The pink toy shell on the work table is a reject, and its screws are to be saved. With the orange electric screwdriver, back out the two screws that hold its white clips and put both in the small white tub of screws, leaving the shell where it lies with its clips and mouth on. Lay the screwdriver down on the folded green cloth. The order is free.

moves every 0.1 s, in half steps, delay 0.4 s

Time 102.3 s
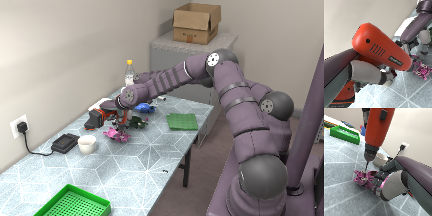C530 R455699539487591462423466446000t514535639i522548640m505550640r491536558l477536552e557624539 L446669507472596500571521433000t557459628i517480580m506476573r492479568l481480578e549576452

hold
hold
hold
hold
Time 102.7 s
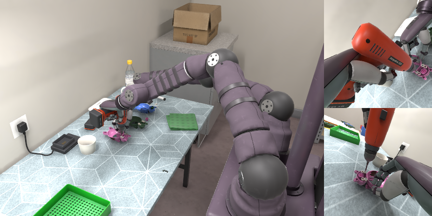C530 R455699539487591462423466446000t514535639i522548640m505550640r491536558l477536552e557624539 L446669507472596500571521433000t557459628i517480580m506476573r492479568l481480578e549576452

hold
hold
hold
hold
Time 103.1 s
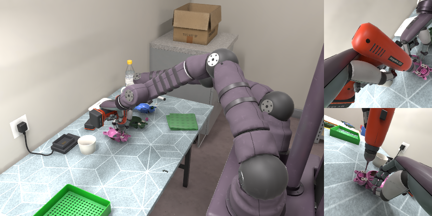C530 R455699539487591462423466446000t514535639i522548640m505550640r491536558l477536552e557624539 L446669507472596500571521433000t557459628i517480580m506476573r492479568l481480578e549576452

hold
hold
hold
hold
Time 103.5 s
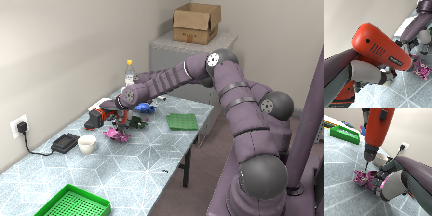C530 R455699539487591462423466446000t514535639i522548640m505550640r491536558l477536552e557624539 L446669507472596500571521433000t557459628i517480580m506476573r492479568l481480578e549576452

hold
hold
L501492496
hold
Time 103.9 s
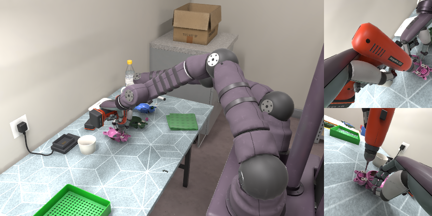C530 R455699539487591462423466446000t514535639i522548640m505550640r491536558l477536552e557624539 L446669507472596500571521433000t557459628i517480580m506476573r492479568l481480578e549576452

hold
hold
hold
hold
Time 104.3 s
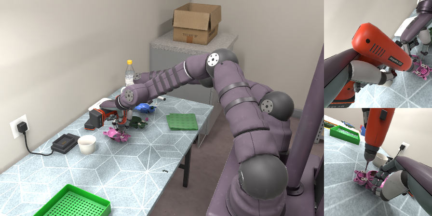C530 R455699539487591462423466446000t514535639i522548640m505550640r491536558l477536552e557624539 L446669507472596500571521433000t557459628i517480580m506476573r492479568l481480578e549576452

hold
hold
hold
hold
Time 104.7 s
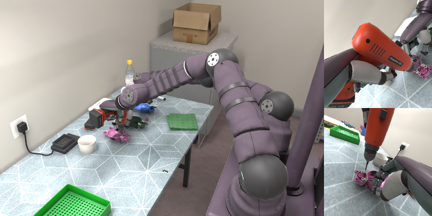C530 R455699539487591462423466446000t514535639i522548640m505550640r491536558l477536552e557624539 L446669507472596500571521433000t557459628i517480580m506476573r492479568l481480578e549576452

hold
hold
hold
hold
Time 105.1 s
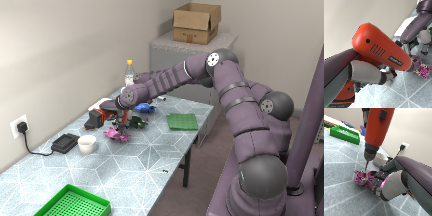C530 R455699539487591462423466446000t514535639i522548640m505550640r491536558l477536552e557624539 L446669507472596500571521433000t557459628i517480580m506476573r492479568l481480578e549576452

hold
hold
hold
L502494498
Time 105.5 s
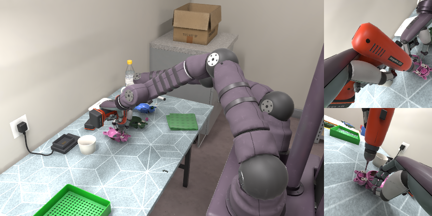C530 R455699539487591462423466446000t514535639i522548640m505550640r491536558l477536552e557624539 L446669507472596500571521433000t557459628i517480580m506476573r492479568l481480578e549576452

L502496498
L502498498
L502500498
L502500498
